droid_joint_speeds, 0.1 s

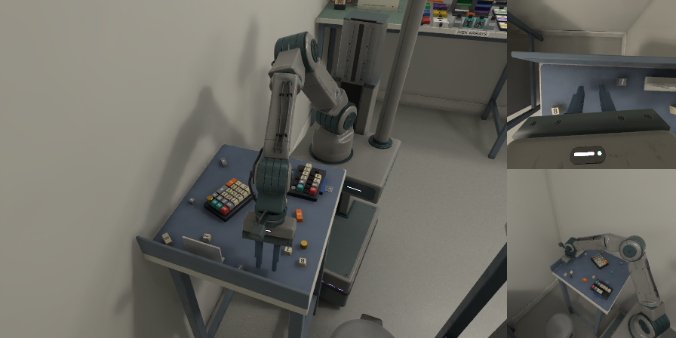R joints 19 35 34 87 -23 47 5, 680 60 880, 29 8 -95, 27 -96 0, 27. Torso joints 362. Base. Camera 1063 278 1563, -63 -40 -66, -50 87 -4

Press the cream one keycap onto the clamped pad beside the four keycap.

[0.19, -0.08, 0.28, 0.02, -0.10, 0.15, 0.09, 0.76, 0.008, 0.000, 0.000, 0.00]
